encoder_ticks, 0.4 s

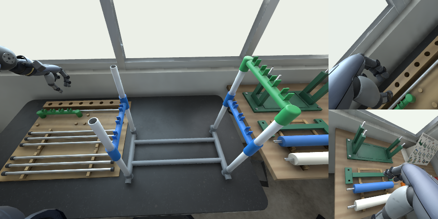R joints 98 97 -67 130 -103 96 -124, 381 -440 343, 0 0 -100, 88 -48 0, 96, tips 15 -12 123, 21 106 124, 4 106 125, -13 107 122, -28 104 102. L joints 104 78 -108 82 95 -50 -3, 571 514 206, 0 0 -100, -99 11 0, 27, tips 15 -26 125, 24 -68 126, 7 -68 125, -10 -40 66, -21 -39 60. Torso joints 641. Base. Head 6 49. Camera 128 8 610, 66 6 -75, 10 -100 0
3167,3154,1282,3523,876,3136,642,96,15,-12,123,21,106,124,4,106,125,-13,107,122,-28,104,102,3234,2931,822,2985,3133,1484,2013,27,15,-26,125,24,-68,126,7,-68,125,-10,-40,66,-21,-39,60,641,0,0,2048,2112,2603

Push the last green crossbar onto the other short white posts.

3166,3155,1280,3523,874,3134,643,96,15,-12,123,21,106,124,4,106,125,-13,107,122,-28,104,102,3156,2946,771,2858,3191,1599,1966,26,14,-26,124,24,-68,126,7,-68,125,-10,-40,66,-21,-39,59,642,0,0,2048,2113,2602
